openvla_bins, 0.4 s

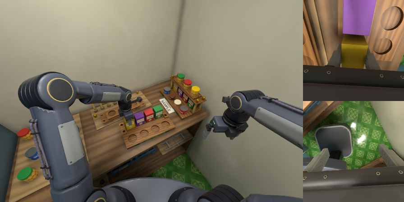R 292 155 533, 0 69 72, 100 1 -1, 110. L -142 121 762, 0 69 73, 43 66 -62, 42. Base. Head 1 46. Camera 726, 0 -69 -73

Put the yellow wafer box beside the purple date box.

128 128 128 128 128 128 255 128 133 133 128 128 128 76 128 128 128 128 128
